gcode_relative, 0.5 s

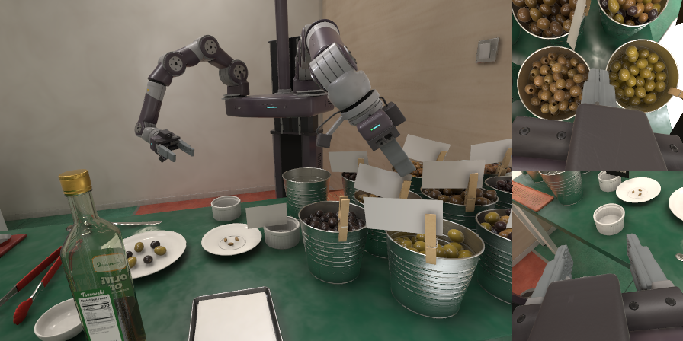R 466 -100 168, 2 94 -34, 100 -3 -1, 68. L 499 598 214, -29 50 -81, 91 40 -8, 0. Camera 1052 690 376, -75 -60 -29, -61 79 -7

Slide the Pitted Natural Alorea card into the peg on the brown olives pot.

T2 G91 G1 X5.9 Y-7.7 Z5.3 A0.0 B0.0 C0.0 S0.6
